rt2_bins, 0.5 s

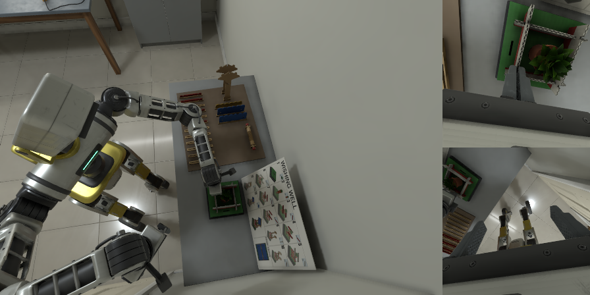R 450 -143 449, 0 0 -100, -10 -100 0, 110. L 506 170 105, 14 7 -99, 54 -84 2, 3. Base. Camera 584 -62 1123, -13 38 -92, 91 42 4

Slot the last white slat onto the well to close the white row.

0 128 128 128 128 128 128 0 128 128 119 128 128 128 255 128 128 128
